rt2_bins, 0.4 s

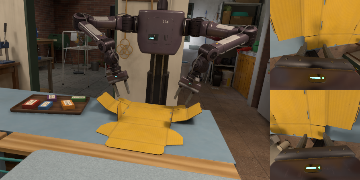R 372 -157 863, -1 36 -93, -1 -93 -36, 55. L 377 170 863, -1 -36 -93, -1 -93 36, 55. Base. Camera 1494 118 1200, -95 -18 -26, -20 98 6

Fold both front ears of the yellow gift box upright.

0 127 120 107 170 126 126 128 128 137 107 86 129 129 128 128 128 128
